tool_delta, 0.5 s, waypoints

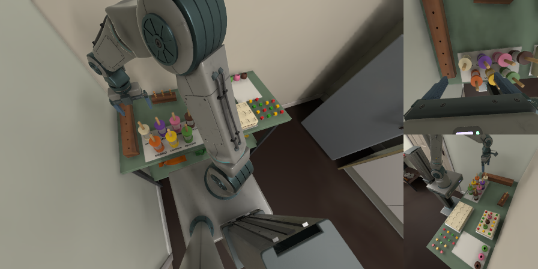R -291 478 392, 0 100 0, 95 0 32, 110. Base. Camera 734, 0 88 48, 100 0 0

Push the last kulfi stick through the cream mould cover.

R503539462500500500501 B500500500
